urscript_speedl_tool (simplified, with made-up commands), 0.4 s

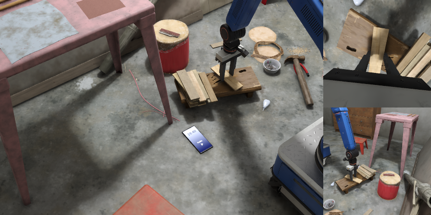R 295 1451 1466, 0 100 0, -83 0 -57, 49. Camera 1556, -1 75 66, 100 1 0

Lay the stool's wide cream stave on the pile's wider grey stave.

speedl(in_tool([-0.028, 0.113, -0.133, 0.00, -0.01, 0.17]), a=5)
rq_move(167)
